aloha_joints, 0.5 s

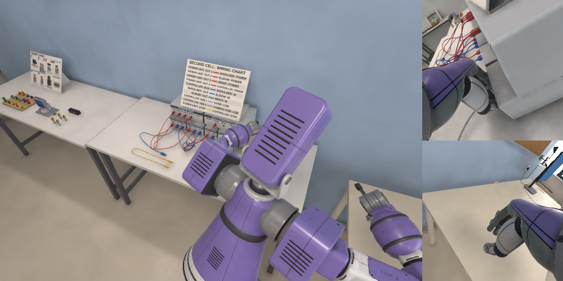R joints 82 71 -68 127 41 -88 94, 465 -307 193, 7 6 -100, 78 -62 2, 25, tips 15 27 124, 24 67 125, 7 66 125, -10 41 66. L joints 61 42 -37 67 17 -101 120, 509 478 41, 11 4 -99, 36 -93 0, 11, tips 13 -33 124, 23 -59 125, 6 -59 125, -10 -43 56. Torso joints 468. Base. Camera -326 -222 1113, 48 54 -69, 73 -69 -3
[1.062, 0.731, -0.641, 1.172, 0.301, -1.757, 2.088, 0.12, 0.013, -0.033, 0.124, 0.023, -0.059, 0.125, 0.006, -0.059, 0.125, -0.010, -0.043, 0.056, 1.435, 1.245, -1.183, 2.211, 0.716, -1.531, 1.644, 0.26, 0.015, 0.027, 0.124, 0.024, 0.067, 0.125, 0.007, 0.066, 0.125, -0.010, 0.041, 0.066, 0.468, 0.000, 0.000, 0.000]

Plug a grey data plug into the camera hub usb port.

[1.047, 0.741, -0.632, 1.196, 0.305, -1.749, 2.092, 0.00, 0.019, -0.059, 0.113, 0.021, -0.043, 0.119, 0.005, -0.045, 0.118, -0.010, -0.043, 0.056, 1.435, 1.243, -1.183, 2.208, 0.716, -1.529, 1.642, 0.27, 0.015, 0.026, 0.124, 0.024, 0.066, 0.125, 0.007, 0.066, 0.125, -0.010, 0.041, 0.066, 0.468, 0.000, 0.000, 0.000]
